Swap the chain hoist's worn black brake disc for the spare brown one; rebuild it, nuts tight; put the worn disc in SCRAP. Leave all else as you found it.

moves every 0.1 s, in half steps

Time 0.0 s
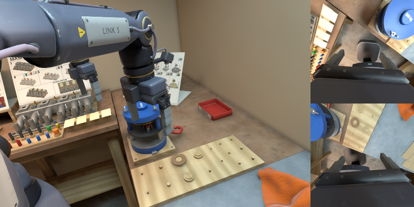C527 R482569355500600500571500430110e452500284 L424568417500600500571500430110e351500390

R499498498 L499498498
B502502496
B507508485
R498500501 L498500501 B513516470
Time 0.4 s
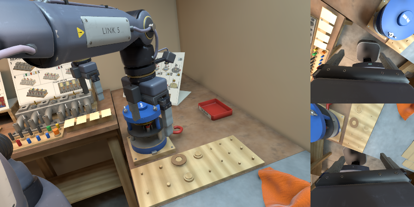C527 R483569355500600500569500428110e451500284 L427568418500600500569500428110e352500392

B520524456
B526530444
B529534437
B532537431
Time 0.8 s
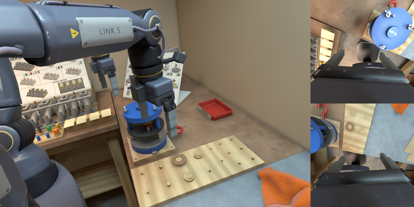C527 R487569354500600500556500417110e444500289 L443568426500600500556500417110e364500411

B533537428
B532536430
B530534434
B526530443
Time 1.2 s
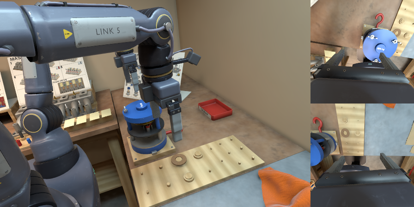C527 R493569352500600500537500407110e437500297 L464568431500600500537500407110e384500433

B521524455
B515518467
B508510481
hold
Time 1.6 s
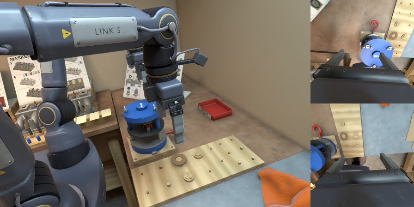C527 R494569350500600500529500404110e433500302 L473568432500600500529500404110e395500443

hold
hold
hold
hold
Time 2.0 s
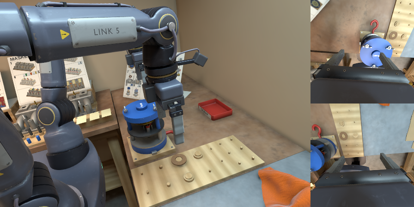C527 R494569350500600500529500404110e433500302 L473568432500600500529500404110e396500443

hold
hold
R489498513500506500460 L491492512500500500460
R477498529500514500460 L480484530500500500460
R461498554500528500460 L466472554500500500460
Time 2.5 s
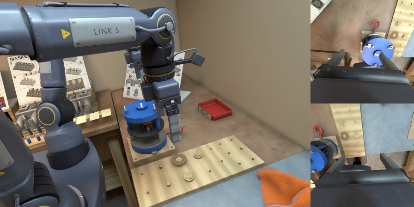C527 R492569353500600500524500403110e433499302 L471567435500600500529500404102e393500443

R452498570500542500500 L457464570500500500460
R446498579500554500460 L451462580
R443500582500564500460 L449462584
R443502582502572499460 L450464583
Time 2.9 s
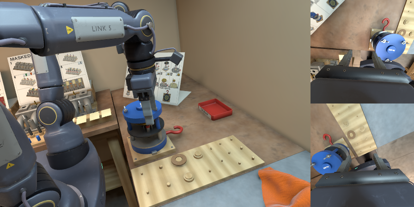C527 R481569369500600499486499401061e435499308 L461559452500600500529500404062e383500445

R441504583502576499469 L450468586502498499500
R443504582500576500500 L449478584
R443506582501576502500 L451488580
R443508582503574501500 L463504557
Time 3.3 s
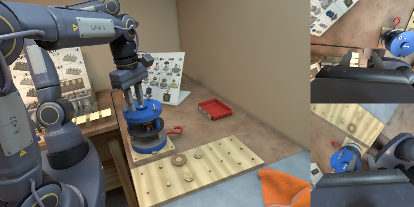C527 R469570388500600500435499424030e436498318 L450554470501600500530500405062e376500445

R444512580502570499500 L478514531
R445520577500562500500 L491512512
R451524569500550500500
R466528549502534499500
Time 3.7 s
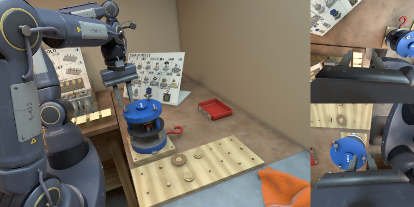C527 R457574405500600499408500462030e435499332 L447556475500600500530500405062e375500445

R481526524502520499500
R492516507
hold
R498498497
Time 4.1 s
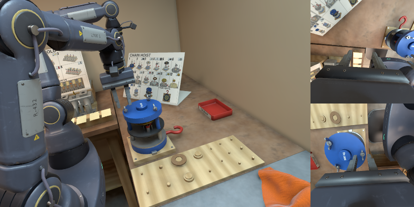C527 R455578409500600500405500470030e435499336 L447556475500600500530500405062e375500445

hold
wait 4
R498498497
R497498495 L497496495
R497498495
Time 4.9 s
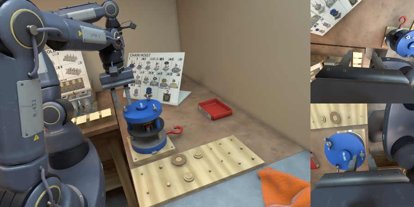C527 R454578408500600500405500470030e435499335 L447556474500600500530500405062e375500444

hold
hold
R499514498501502502500
R498530497
R498532497
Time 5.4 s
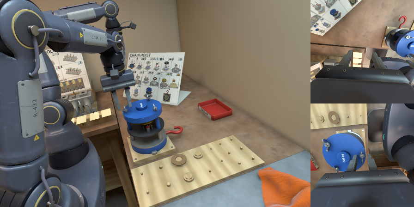C527 R454581408499600500404499471030e435499336 L447556474500600500530500405062e375500444

R498522497502500499470
R499510498
hold
R499500498
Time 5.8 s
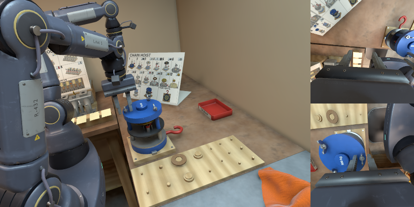C527 R454584408500600501404500471030e435499336 L447556474500600500530500405062e375500444

hold
L498498497
hold
hold
R498498497500496500500
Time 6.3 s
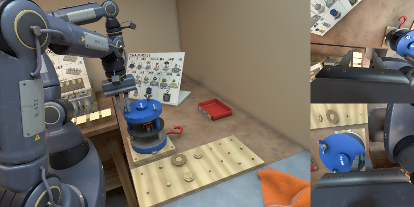C527 R454584408500600501404500471015e435499336 L447556474500600500530500405062e374500444

R498498497499468498500
R498498497499434498500
R496498497500410500500
R496498497500398500500
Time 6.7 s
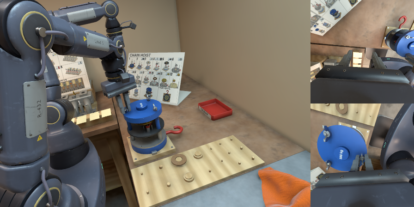C527 R455584408500600500425501434015e438500336 L447556474500600500530500405062e374500444

R496498497500400500500
R495500496500412500531
R495500496500448500500
R495500496498480501500
